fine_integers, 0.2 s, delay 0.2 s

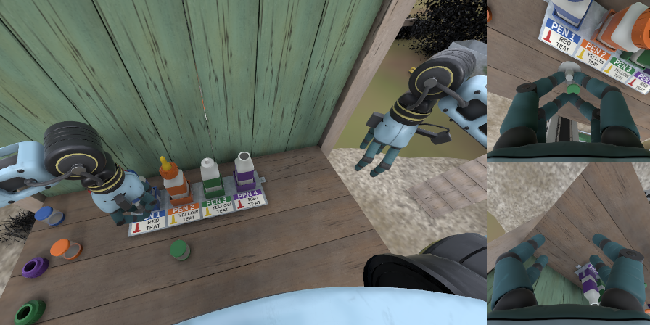R 345 -410 240, 0 0 -100, -73 68 0, 67, tips 19 -42 131, 19 42 131, -19 42 131, -19 -42 131. L 365 185 186, 1 1 -100, 44 -90 0, 9, tips 18 13 130, 19 -12 131, -19 -6 130, -19 6 130. Base. Camera 126 -18 614, 60 -15 -79, -24 -97 0
34481,-41017,24017,-12454,28800,35,6741,1856,-4176,13104,1857,4185,13106,-1857,4184,13106,-1857,-4189,13105,36540,18467,18606,-30523,-7164,-130,869,1843,1320,13044,1857,-1170,13095,-1857,-593,12983,-1857,599,12989,0,0,0

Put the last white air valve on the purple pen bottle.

34465,-41078,23968,-12454,28799,79,6814,1856,-4249,13108,1857,4220,13105,-1857,4220,13105,-1857,-4224,13104,39567,5609,20706,-31202,-3571,-27,0,1842,724,12813,1857,-92,12637,-1857,120,12636,-1857,-118,12641,-21,4,0
